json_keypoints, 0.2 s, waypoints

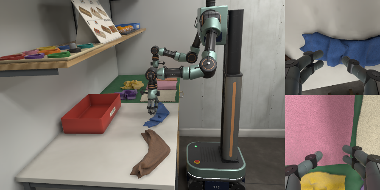R 483 -233 107, 0 0 -100, -1 100 0, 40, tips 0 -29 146, 12 28 147, -12 28 147. L 423 463 70, 0 0 -100, -29 -96 0, 36, tips 0 28 146, 12 -26 146, -12 -26 146. Base. Camera 234 1766 630, 18 -93 -32, -98 -17 -7
{"right": {"points": [482.8, -233.1, 227.1, 483.0, -262.9, 107.1, 482.4, -203.4, 107.1], "thumb": [0.0, -28.8, 145.6], "index": [11.5, 27.7, 146.7], "middle": [-11.5, 28.1, 146.5]}, "left": {"points": [423.1, 463.8, 189.9, 414.7, 436.4, 70.1, 430.9, 490.5, 69.8], "thumb": [0.0, 27.6, 145.5], "index": [11.5, -26.2, 146.4], "middle": [-11.5, -25.7, 146.4]}, "base": [0.0, 0.0, 0.000]}

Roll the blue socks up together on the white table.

{"right": {"points": [482.8, -233.3, 227.1, 483.0, -262.9, 107.1, 482.5, -203.4, 107.1], "thumb": [0.0, -28.9, 145.6], "index": [11.5, 27.6, 146.4], "middle": [-11.5, 27.5, 146.2]}, "left": {"points": [424.8, 469.0, 188.2, 417.3, 445.5, 68.4, 431.5, 490.7, 68.0], "thumb": [0.0, 22.6, 145.5], "index": [11.5, -21.2, 146.4], "middle": [-11.5, -20.7, 146.4]}, "base": [0.0, -0.1, 0.000]}
